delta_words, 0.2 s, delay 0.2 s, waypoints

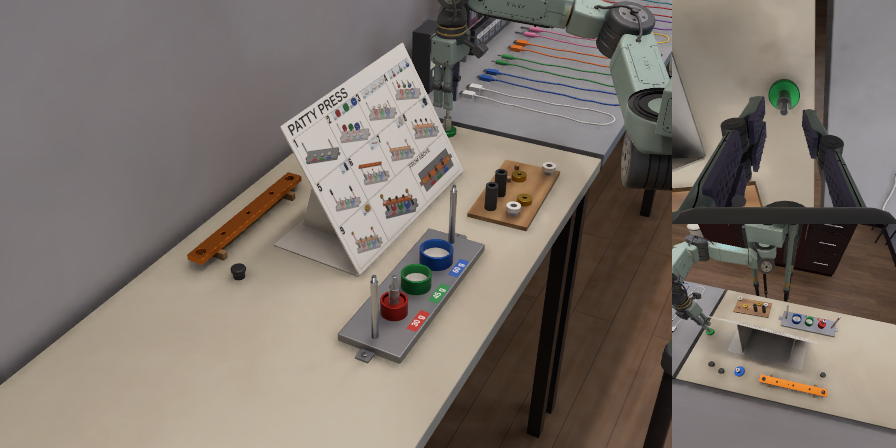R 221 802 1668, 0 100 0, 59 0 81, 35. Base. Camera 1756, -2 56 83, 100 4 0

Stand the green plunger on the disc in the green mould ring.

R down 5 near 1 tipaway 0 B500500500
